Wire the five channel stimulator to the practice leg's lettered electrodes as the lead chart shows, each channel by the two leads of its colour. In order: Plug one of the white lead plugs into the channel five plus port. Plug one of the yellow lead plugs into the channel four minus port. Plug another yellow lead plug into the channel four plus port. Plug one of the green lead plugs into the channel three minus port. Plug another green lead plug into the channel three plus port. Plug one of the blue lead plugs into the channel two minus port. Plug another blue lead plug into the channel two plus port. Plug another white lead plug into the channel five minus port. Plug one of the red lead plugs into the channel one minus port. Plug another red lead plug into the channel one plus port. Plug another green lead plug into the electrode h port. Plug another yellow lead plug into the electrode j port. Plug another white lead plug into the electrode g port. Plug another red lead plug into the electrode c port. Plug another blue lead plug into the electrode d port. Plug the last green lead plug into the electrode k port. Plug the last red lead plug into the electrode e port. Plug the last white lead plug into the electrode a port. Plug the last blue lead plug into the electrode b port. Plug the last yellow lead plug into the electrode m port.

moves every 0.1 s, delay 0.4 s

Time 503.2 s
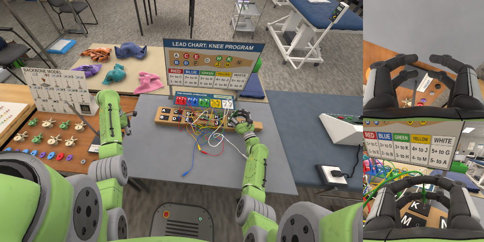C555 R581666382482499598598492518000t518495630i518505630m482510628r482491629e560641254 L424676355500600500528500404020t519518630i518482630m482482631r482517631e444619281

R500499499500500500500
hold
hold
hold
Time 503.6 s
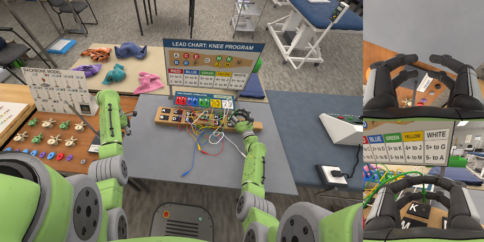C555 R583668384486500599599500514000t518495630i518505630m482510628r482491629e561641256 L424676355500600500528500404020t519518631i518482630m482482631r482517631e444619281

R499500499
R498502500
R498504501
R499505501
R499504500
R499504499
